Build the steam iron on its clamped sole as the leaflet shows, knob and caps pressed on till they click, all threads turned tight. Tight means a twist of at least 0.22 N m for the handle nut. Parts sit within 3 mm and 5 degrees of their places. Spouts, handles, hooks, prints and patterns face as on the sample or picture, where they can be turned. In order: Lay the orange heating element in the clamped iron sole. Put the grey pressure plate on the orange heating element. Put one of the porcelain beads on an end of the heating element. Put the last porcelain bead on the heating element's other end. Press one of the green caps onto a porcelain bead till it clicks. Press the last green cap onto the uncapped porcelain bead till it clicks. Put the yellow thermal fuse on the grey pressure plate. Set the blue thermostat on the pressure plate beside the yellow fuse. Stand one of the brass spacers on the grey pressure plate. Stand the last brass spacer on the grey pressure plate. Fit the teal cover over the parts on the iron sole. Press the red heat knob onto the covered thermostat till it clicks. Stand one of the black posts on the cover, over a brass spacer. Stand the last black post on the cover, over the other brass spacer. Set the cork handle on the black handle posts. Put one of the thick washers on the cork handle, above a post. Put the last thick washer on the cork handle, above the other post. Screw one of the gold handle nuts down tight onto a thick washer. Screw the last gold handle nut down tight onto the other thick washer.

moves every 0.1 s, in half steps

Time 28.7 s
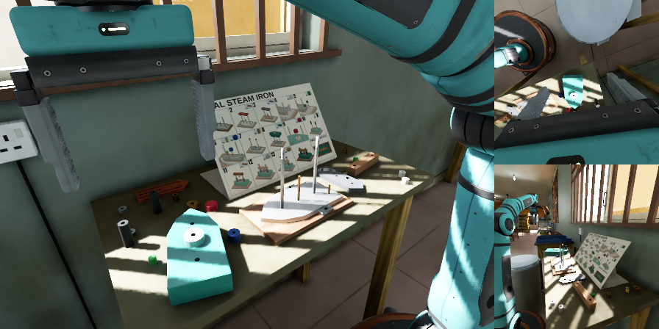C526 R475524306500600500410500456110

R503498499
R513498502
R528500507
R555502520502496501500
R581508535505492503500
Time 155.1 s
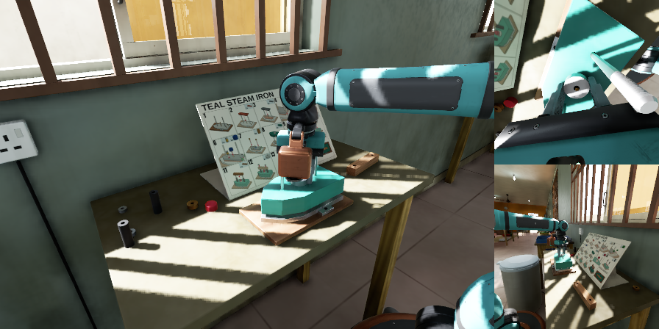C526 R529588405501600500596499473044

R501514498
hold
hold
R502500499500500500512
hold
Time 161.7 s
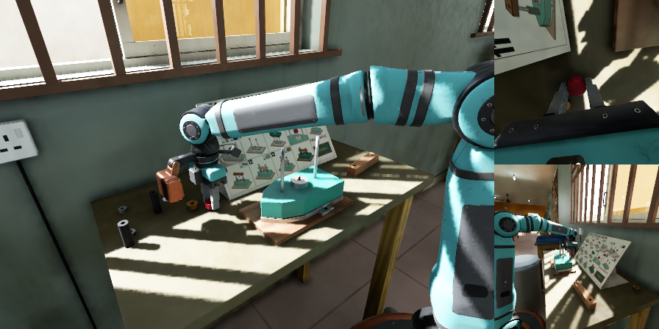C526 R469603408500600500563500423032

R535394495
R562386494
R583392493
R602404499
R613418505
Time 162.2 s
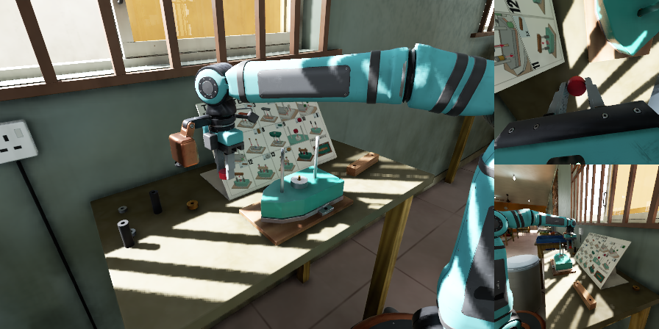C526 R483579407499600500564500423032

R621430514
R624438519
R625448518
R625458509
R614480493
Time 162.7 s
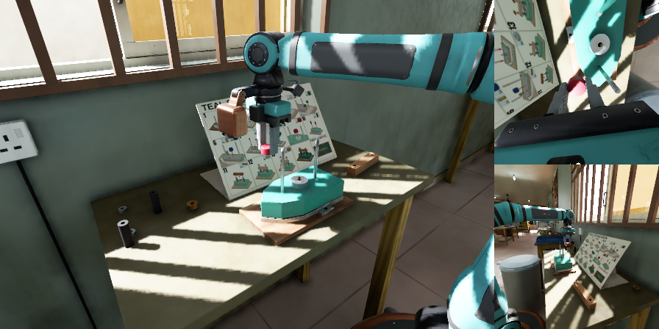C526 R512566410499600500564500423032

R599504480
R576534474
R557552475
R534558481
R517554488
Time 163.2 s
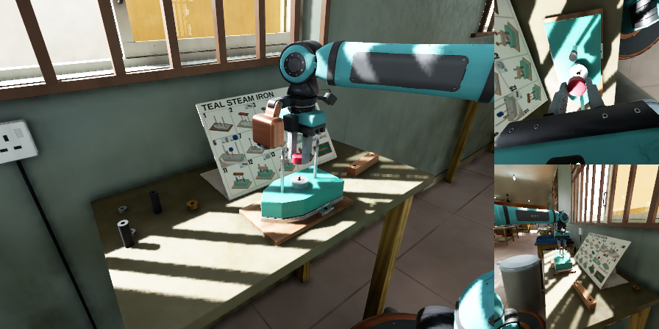C526 R528573406500600500564500423032

R505540494
R501526498
R501512498
hold
hold
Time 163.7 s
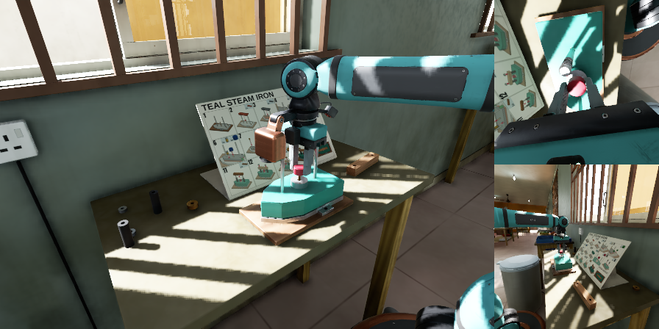C526 R529580405500600500563500423032

hold
hold
hold
R500498497
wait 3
R500504500
R500512500
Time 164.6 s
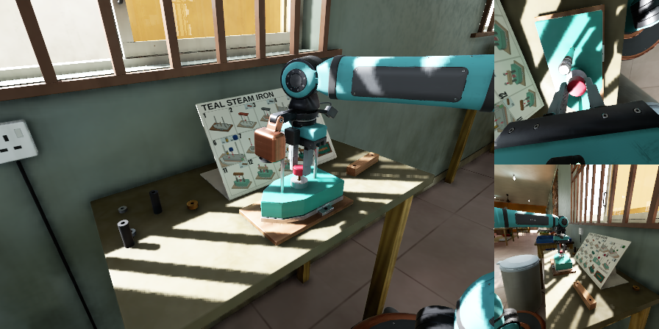C526 R529580405500600500563500423032

R501518498
R503522497
R503524497
R501526498
R501526498
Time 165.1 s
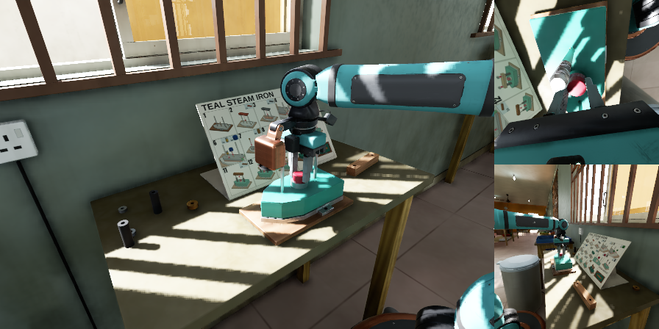C526 R529584405500600500563500423032

R500532500
R500534500
hold
hold
R500520500
R501506498
R501498498
R501494498
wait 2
R501494498500500500512
hold
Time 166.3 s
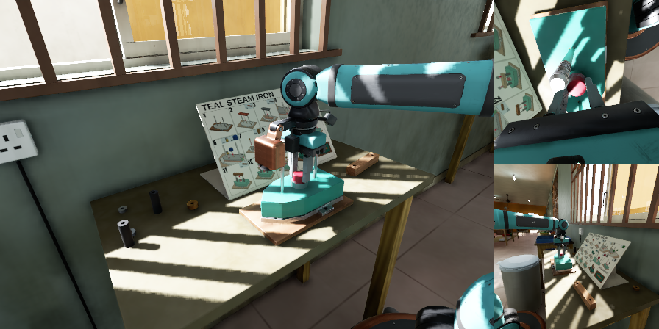C526 R529584405500600500563500423041

hold
hold
hold
hold
R496472502
R488446508
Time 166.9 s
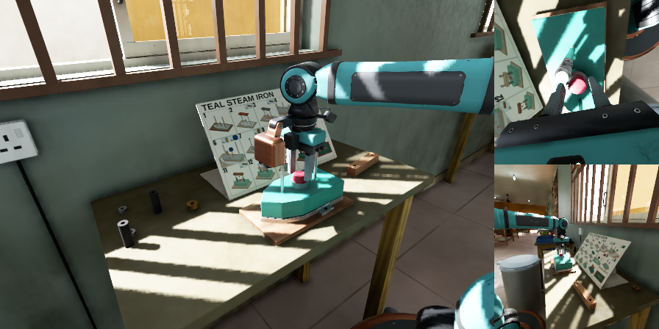C526 R528581406500600500563500423044

R466422519500496500500
R442416530500494500500
R408424535500490500500
R383438532500490500500
R364458519500488500500
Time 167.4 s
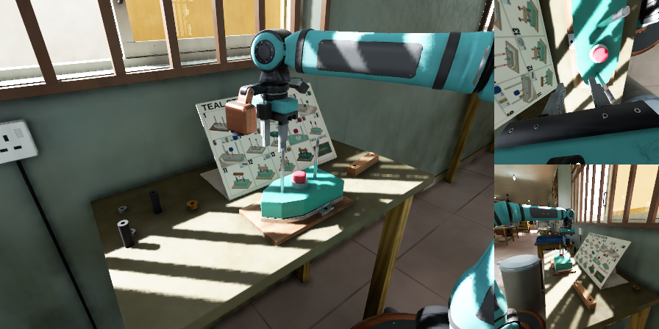C526 R510564413500600500568500427044

R356474501500488500500
R354488480500486500500
R357496466500486500500
R359504453501484501500
R363510444501484501500
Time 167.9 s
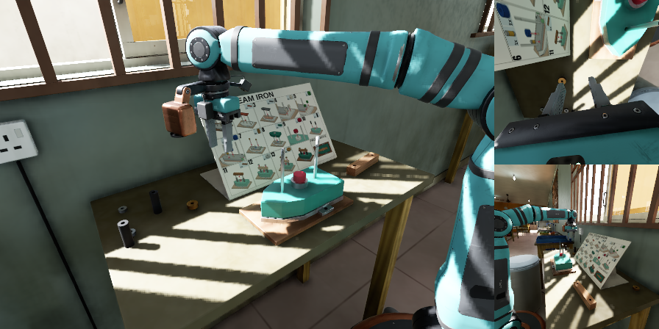C526 R476563407501600500576500435044

R367516434500486503500
R372518427498486501500
R375524423498486501500
R378528420500486500500
R381536418498488501500
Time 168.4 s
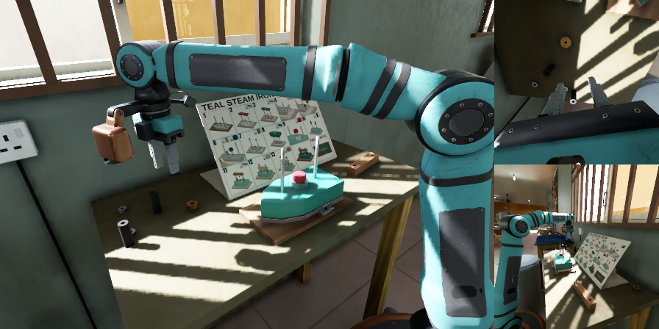C526 R448568392501600500582500443044

R386540416499490503500
R397548422499490503500
R412552431
R439550451500496500500
R466540471
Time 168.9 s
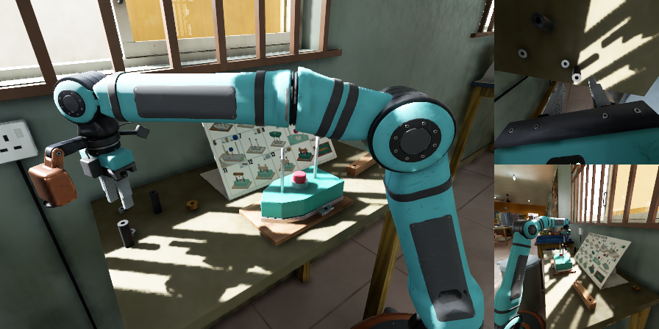C526 R424580374501600501586500448044

R488524488
R497510495
R501502497
hold
hold
hold
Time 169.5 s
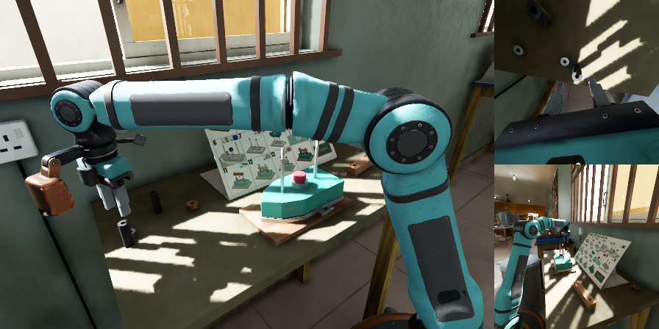C526 R423583374500600500586500449044

hold
hold
R504496500
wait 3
R503520498498500501495
R505542497
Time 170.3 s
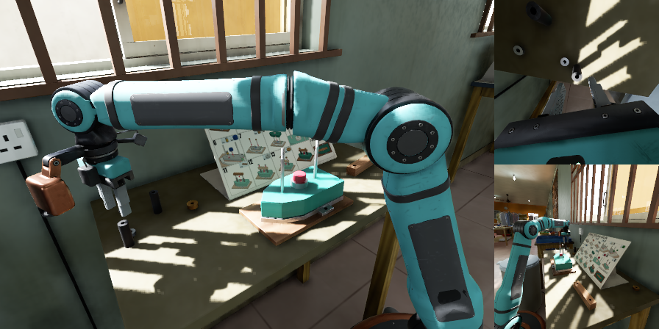C526 R423583374500600500586500449044

R506554499
R504548500
R502540499
R502534499
R502520499
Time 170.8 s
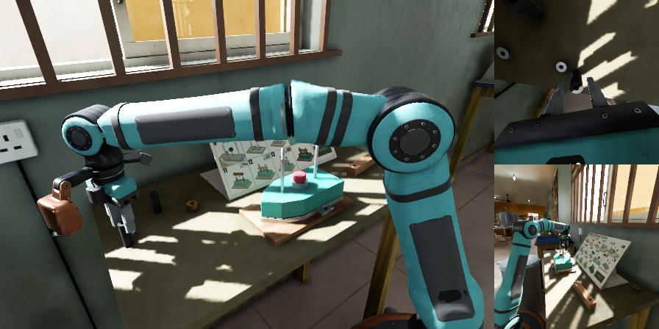C526 R424596373500600500586500449039

hold
hold
hold
R503498498500500500495
hold
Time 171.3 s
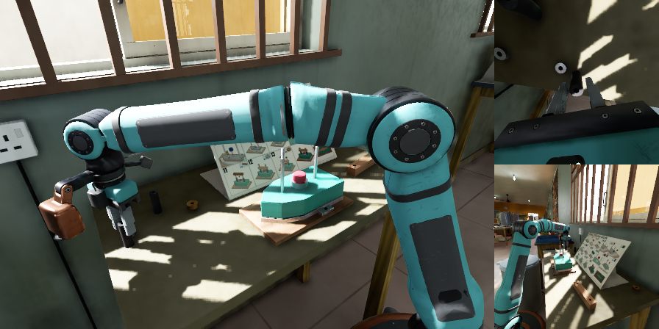C526 R424597373500600500586500449034

R503498498500500500495
hold
R503496501501500502495
hold
R502496499500500500495
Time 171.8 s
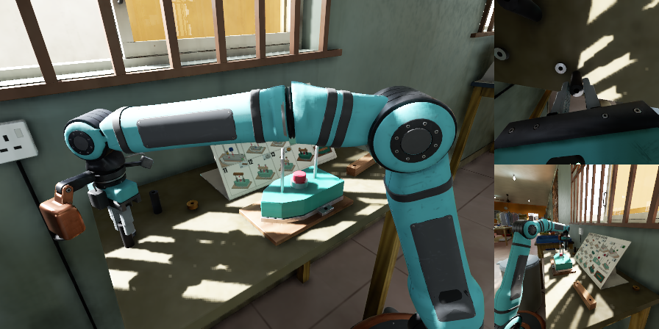C526 R424597374500600500586500449022

hold
R502498499500500500495
hold
hold
hold
R504472500
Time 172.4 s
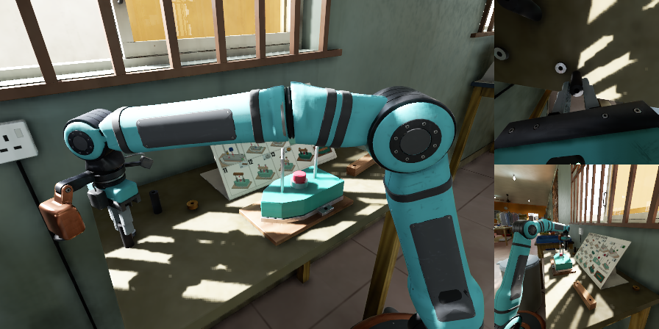C526 R424597373500600500586500449022

R510444501
R532414511
R556400520
R586398528
R605402531
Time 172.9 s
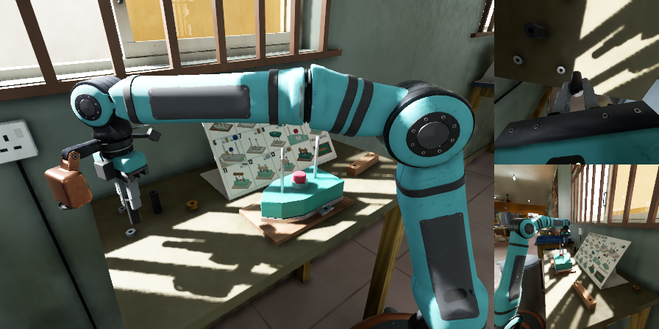C526 R433579377500600500586500449022

R619412531
R623420531
R629430528
R632434526
R636440526
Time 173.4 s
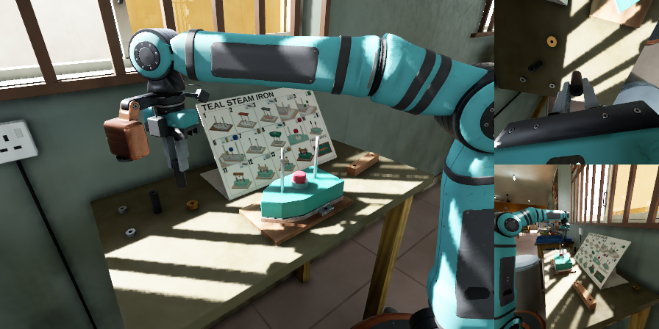C526 R461561384499600500586500449022

R638442525
R640446524
R640448524
R640448528
R637450530
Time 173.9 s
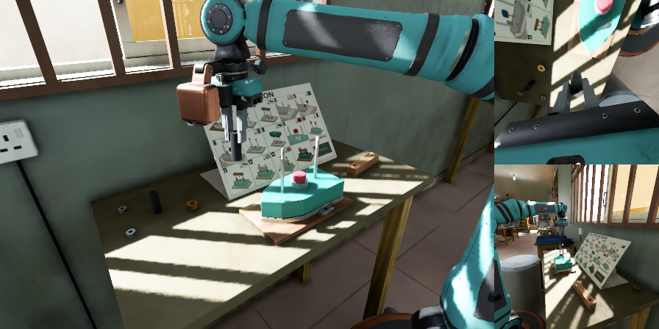C526 R493549390499600500586500449022

R626456532
R610466532
R578484525
R548502518
R521514508
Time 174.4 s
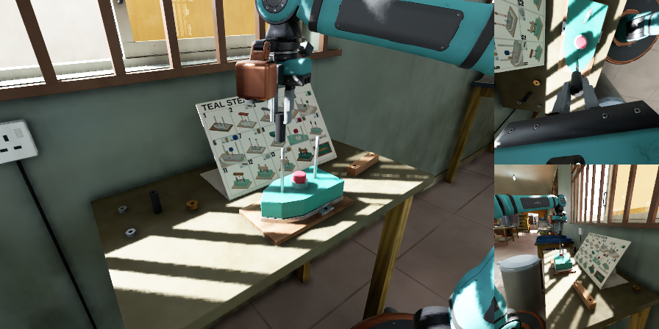C526 R515543396499600499586500449022

R509520504
hold
R502504499
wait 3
R501498497
hold
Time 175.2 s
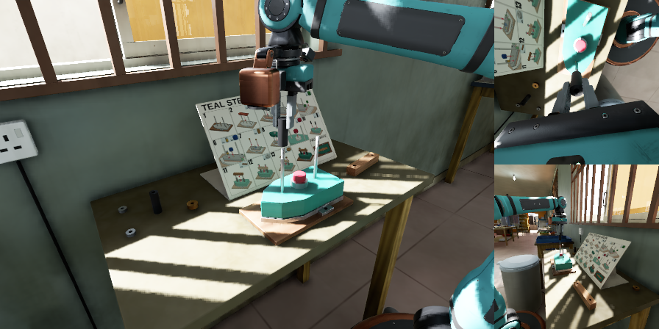C526 R517546397500600500586500449022

R501500497
hold
hold
hold
R502502499
R502510496
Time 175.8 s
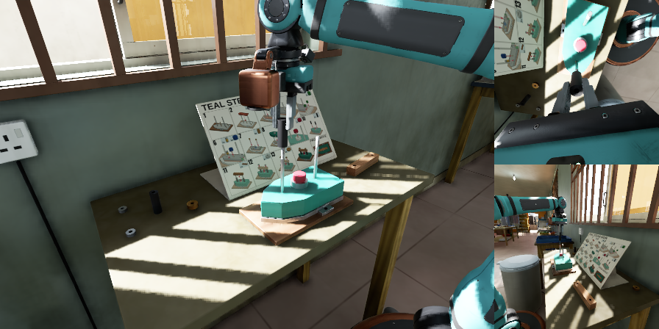C526 R517547397500600500586500449022

R502520496502500499500
R502526496
R501528497503500498500
R502528499
R502528499
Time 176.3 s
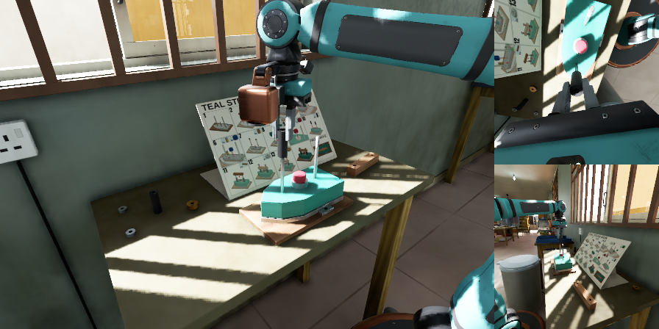C526 R516554397501600502586500449022

R502524499
R503516498
hold
hold
hold
R502518499498500501500
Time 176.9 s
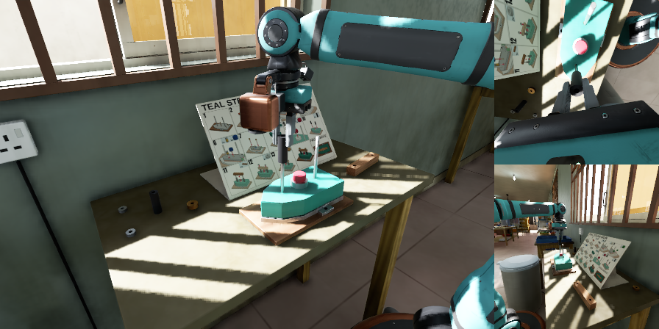C526 R517557397501600502586500449022

R502540499497500502500
R503564501
R502572499
R502574499
R502566499
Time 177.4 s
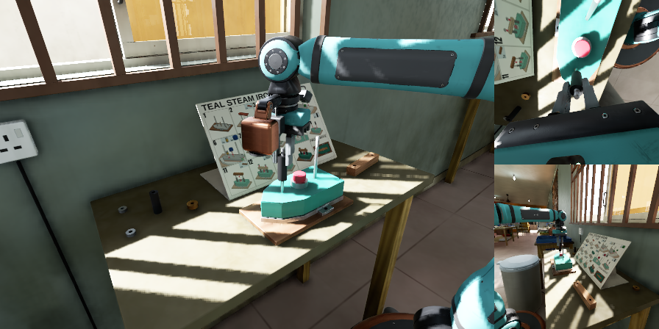C526 R517571397501600500586500449022

R502550499
R503532498
R502514496
hold
hold
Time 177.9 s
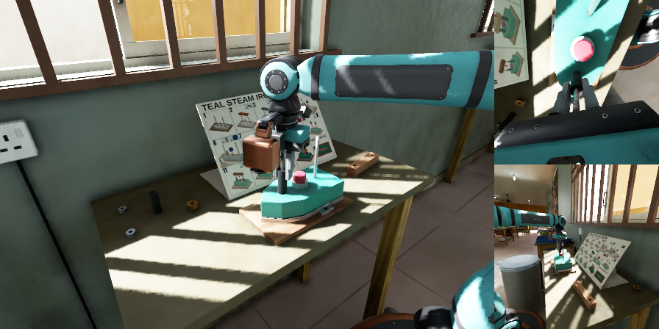C526 R517578397500600500586500449022

R502498499501500502512
hold
hold
hold
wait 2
R500474496500500500505
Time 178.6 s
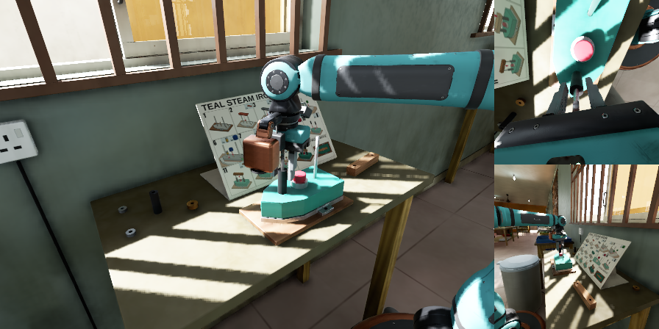C526 R517578397500600500586500449034

R497452490
R489436481
R476440472
R448454468
R422472472
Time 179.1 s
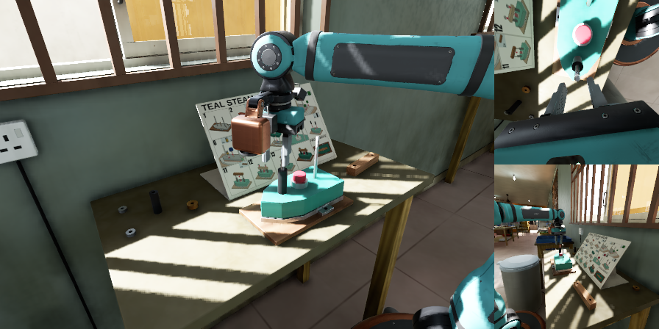C526 R510566392500600501586501449039

R394490487
R377502501
R367508515
R366512525
R368512533
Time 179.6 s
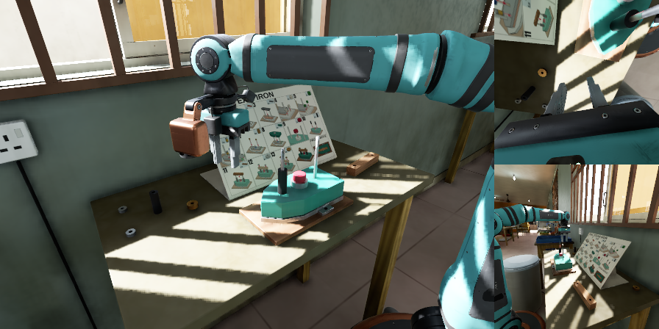C526 R480567394500600500586500448039

R370514536
R371518538
R373520537
R373526537
R375530533
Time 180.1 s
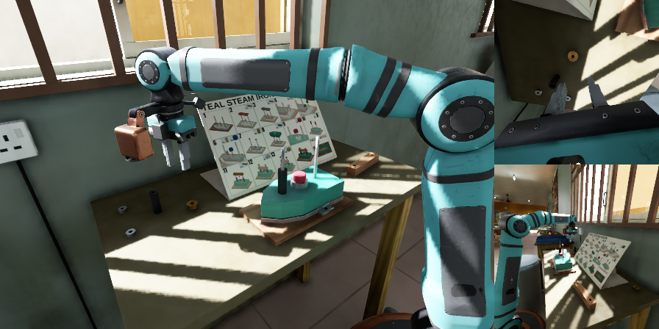C526 R452571402500600500586500448039

R385540527
R401544518
R434542507
R463534501
R487520498
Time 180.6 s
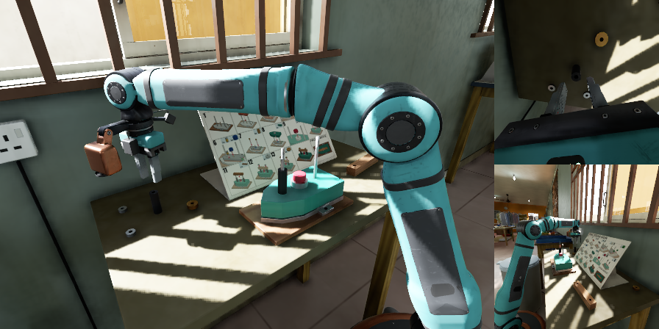C526 R431582406500600500586500449039

R497508499
hold
R502498499
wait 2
R503520498
R504542495
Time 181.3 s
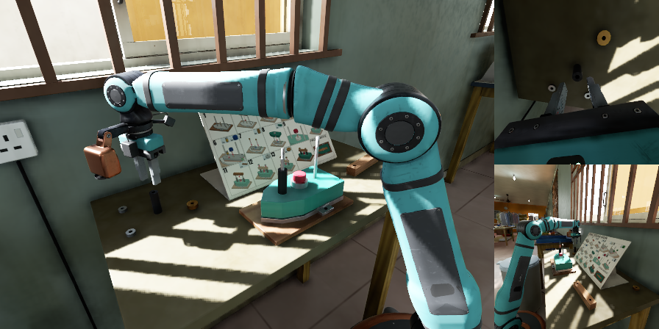C526 R431584406500600500586500449039

R504554495
R503546498
R502540499
R502534499
R502522499
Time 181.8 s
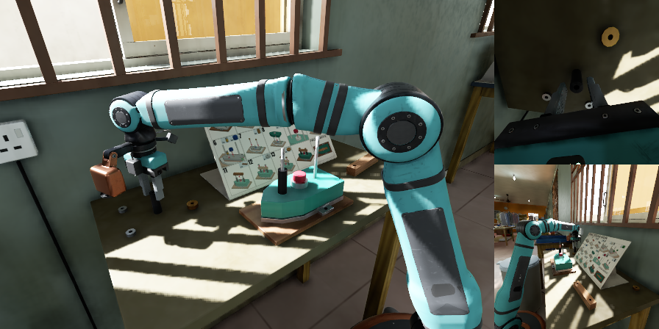C526 R431596406500600500586500449039

hold
hold
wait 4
R504496500
hold
hold
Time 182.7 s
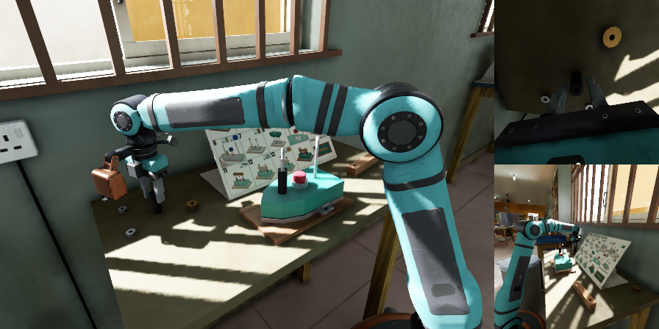C526 R431597406500600500586500449039

R502496499
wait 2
R502496499500498500495
hold
R503496501500500500500
R504498500500500500495
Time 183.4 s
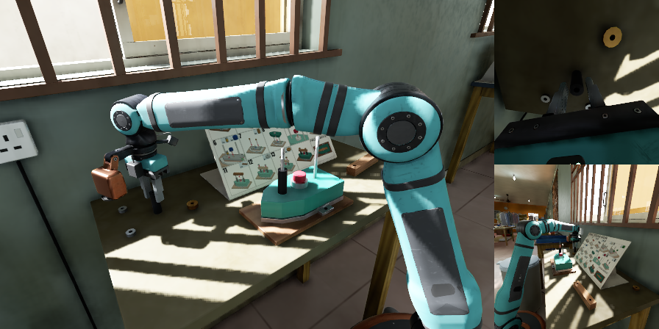C526 R431597406500600500586500449029

hold
R503496498500500500495
R502496499
R502496499500500500495
hold
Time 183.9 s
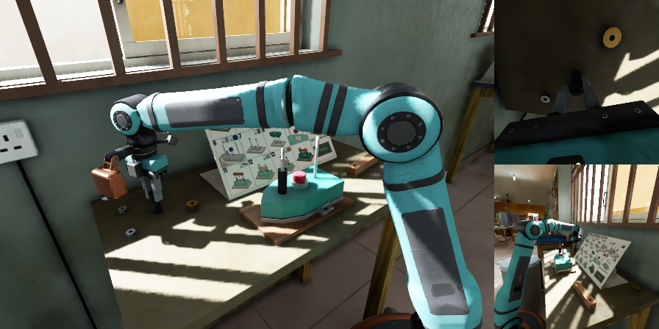C526 R431597406500600500586500449022

hold
hold
R502498499500500500495
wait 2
R504472500
R512444500
R533412501
R558400503
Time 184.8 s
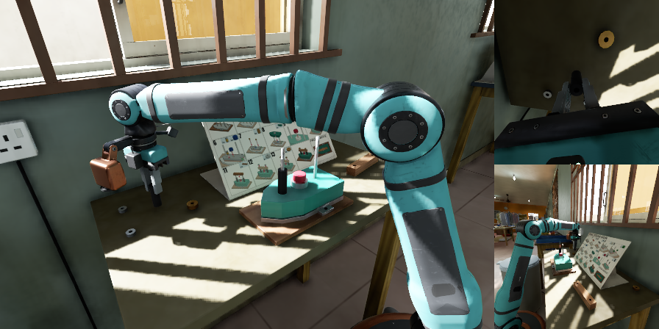C526 R433589406500600500586500449022

R589402505
R612412508
R629426510
R636436510
R641444510
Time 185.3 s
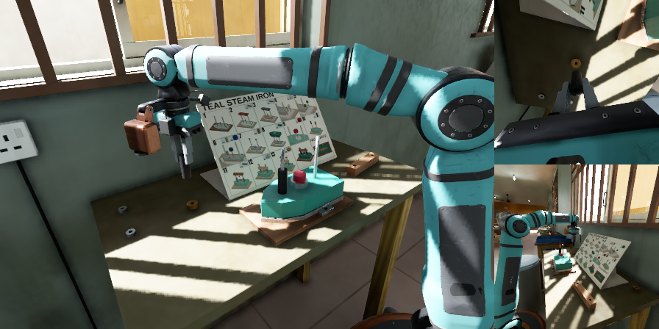C526 R455571408500600500586500449022

R642446512
R643450511
R642450509
R642452509
R642450509
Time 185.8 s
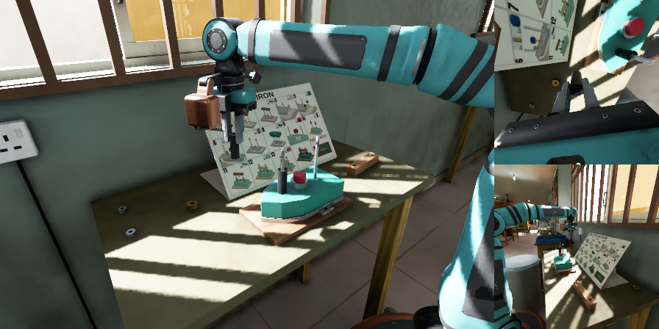C526 R491558411500600500586500449022

R642450509
R643448507
R641448507
R640448506
R629454506
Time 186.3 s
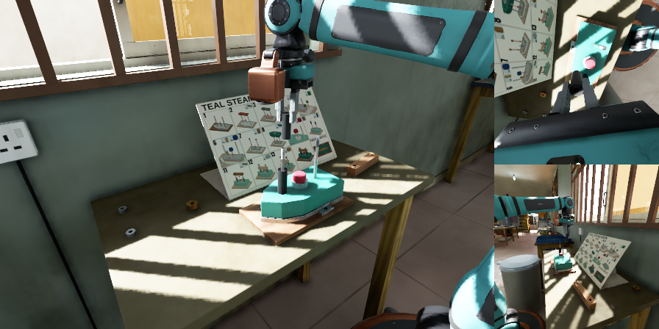C526 R524547413500600500586500449022

R610462502
R578484503
R548504502
R522518501
R506520499
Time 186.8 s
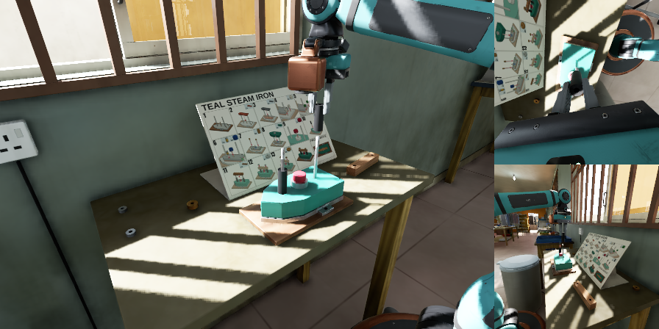C526 R541544413500600500586500449022

hold
R501504497
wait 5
R501498497
hold
hold
hold
R502504499
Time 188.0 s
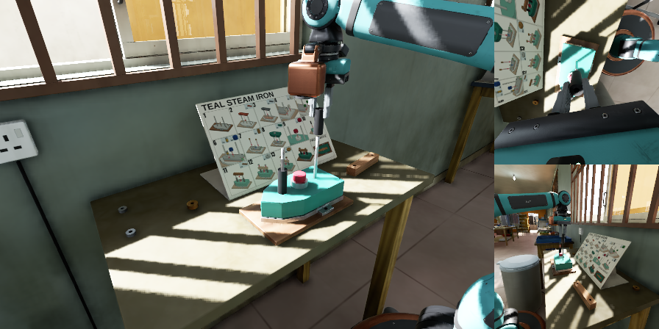C526 R541546413500600500586500449022

R501510497
R501520497502500499500
R501526497
R501530497502500499500
R499530498502500499500
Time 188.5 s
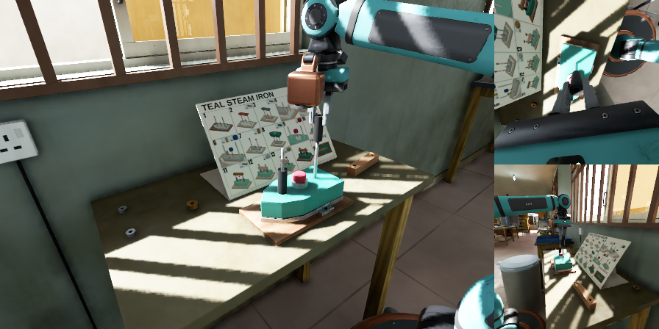C526 R540551413501600501586500449022

R501530497
R502526499
R502516499
hold
hold
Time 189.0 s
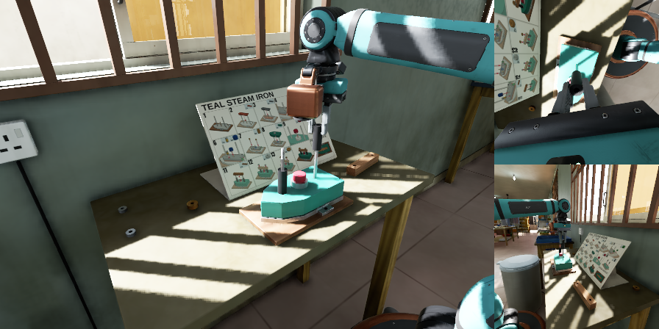C526 R540556413501600501586499449022

hold
R502518499
R502540499498500504500
R502562499
R502572499
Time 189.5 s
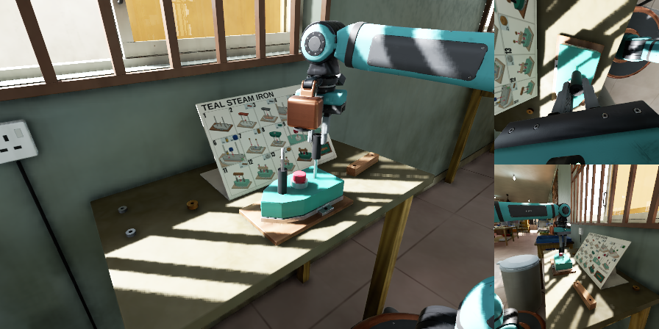C526 R541563413500600500586500449022

R502574499500500500500
R502568499
R501550497
R501532497
R501514497
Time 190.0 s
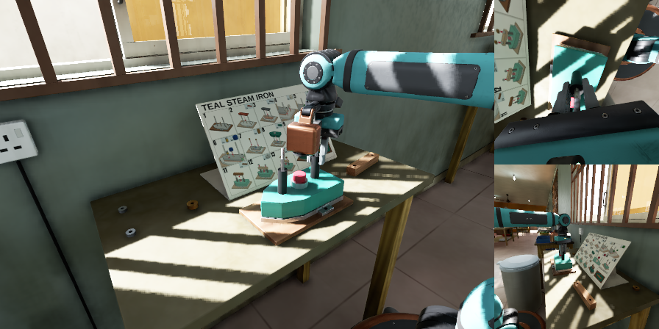C526 R540578413500600500586500449022

hold
hold
hold
R502498499500500500512
hold
hold
